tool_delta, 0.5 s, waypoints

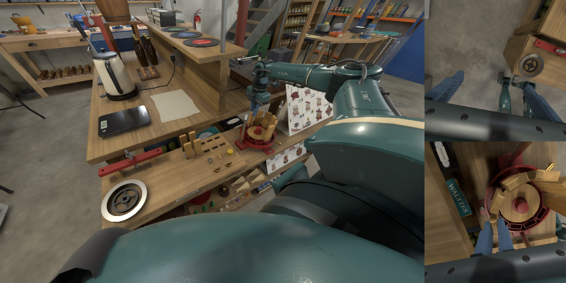R 207 417 603, 0 100 0, 48 1 -88, 11. L -533 147 98, 0 100 0, 82 0 58, 110. Base. Head -35 46. Camera 555, 0 72 69, 100 0 0

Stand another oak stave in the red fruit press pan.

R498500498500500500517 L500500500 B500500500
